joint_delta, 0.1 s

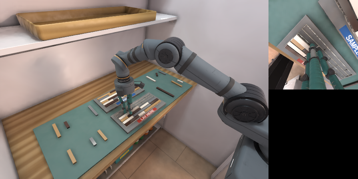R joints 2 -15 62 60 -21 80 -99, 641 96 47, -17 -1 -99, 99 -3 -17, 24. Torso joints 750. Camera 256 472 612, 54 -58 -61, -71 -70 4

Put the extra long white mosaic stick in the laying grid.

R502503506493509499492495
